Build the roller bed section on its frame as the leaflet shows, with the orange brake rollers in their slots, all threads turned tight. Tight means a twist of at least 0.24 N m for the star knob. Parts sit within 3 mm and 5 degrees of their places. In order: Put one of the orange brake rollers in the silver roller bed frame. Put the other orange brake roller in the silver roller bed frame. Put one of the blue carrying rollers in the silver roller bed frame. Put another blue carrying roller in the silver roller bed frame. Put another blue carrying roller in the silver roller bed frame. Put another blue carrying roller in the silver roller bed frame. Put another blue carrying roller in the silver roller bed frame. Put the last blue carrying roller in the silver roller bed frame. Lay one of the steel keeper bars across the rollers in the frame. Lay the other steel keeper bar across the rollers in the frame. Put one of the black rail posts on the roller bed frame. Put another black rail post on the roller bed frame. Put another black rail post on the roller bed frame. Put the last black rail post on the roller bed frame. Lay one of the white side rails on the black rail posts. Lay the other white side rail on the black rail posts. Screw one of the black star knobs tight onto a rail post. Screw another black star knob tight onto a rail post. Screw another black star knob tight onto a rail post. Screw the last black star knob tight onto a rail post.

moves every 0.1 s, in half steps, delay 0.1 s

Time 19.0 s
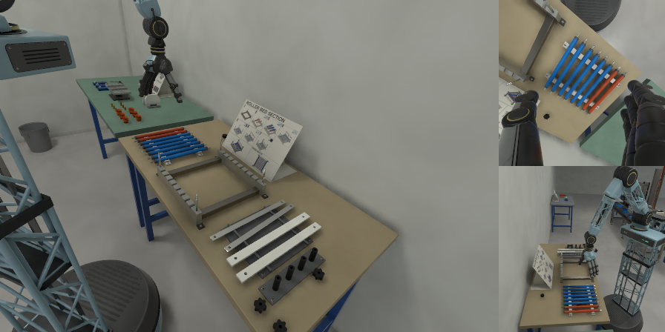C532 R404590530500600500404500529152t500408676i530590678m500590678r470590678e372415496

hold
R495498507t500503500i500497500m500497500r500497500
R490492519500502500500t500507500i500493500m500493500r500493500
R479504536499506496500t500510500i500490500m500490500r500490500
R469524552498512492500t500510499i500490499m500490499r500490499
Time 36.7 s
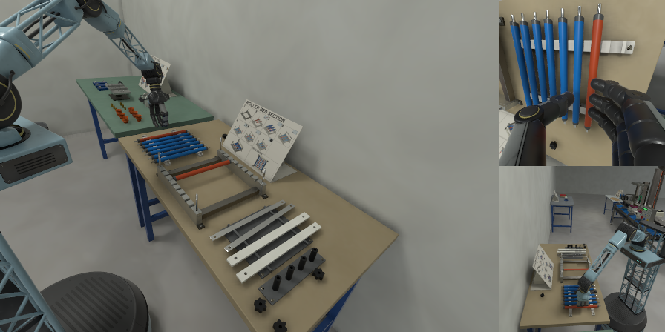C532 R388642566522594473439535571026t500475676i530524678m500524678r470524678e351505497

R495528507e492524510
R502518500
R503510497
R503504497
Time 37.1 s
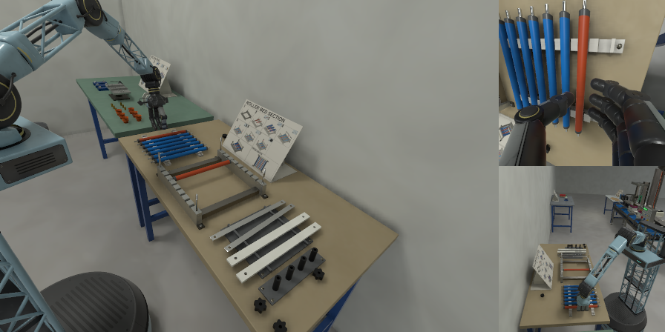C532 R386648569523594473439535571026t500475676i530524678m500524678r470524678e349511500

hold
hold
hold
hold
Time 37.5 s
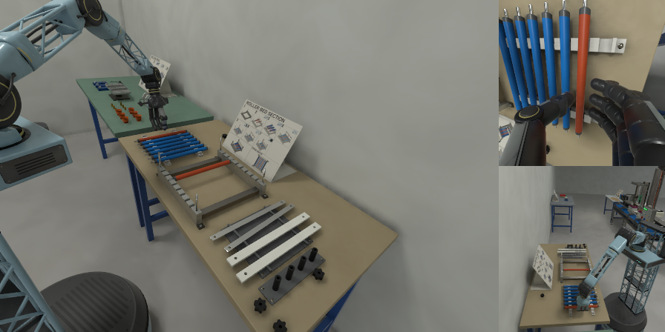C532 R387648569522594473439535571026t500475676i530524678m500524678r470524678e349511500

R501514496
R504528491
R509542486498500500500
R509542488
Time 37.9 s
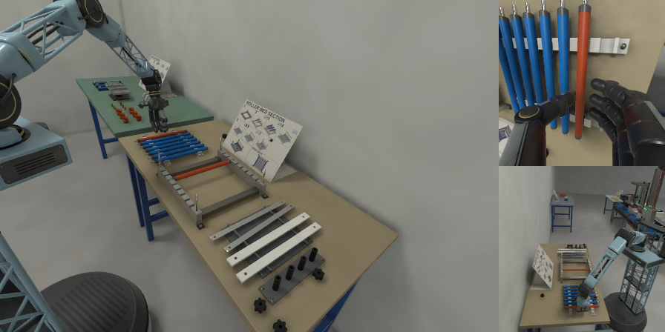C532 R387653567522594473439535571026t500475676i530524678m500524678r470524678e350514501

R508534490
R505520493t500501500i500498500m500498500r500498500
R503510495t500504500i500495500m500495500r500495500
R502504498i500495500
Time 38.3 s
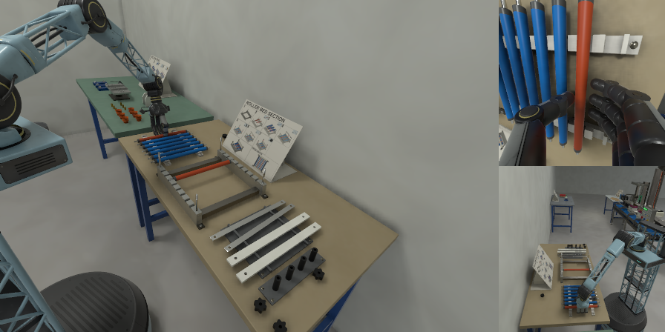C532 R389658566522594472439535571025t500475676i530523678m500523678r470523678e351516502

Rt500504500i500495500m500495500r500495500
Rt500499500i500495500m500495500r500495500
Ri500495500m500495500r500495500
R500502500t500503499i500499499m500499499r500499499
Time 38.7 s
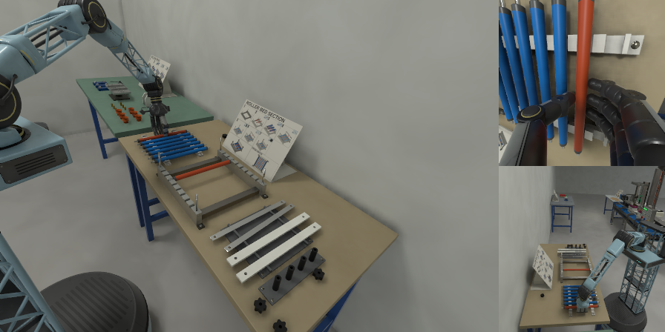C532 R389659566522594473439535571018t500476676i530518679m500518678r470518678e351516502

Rt500510497i500497498m500498498r500498498
Rt500516495i500495498m500496498r500496498
Rt500516495i500494498m500494498r500494498
Rt500514495
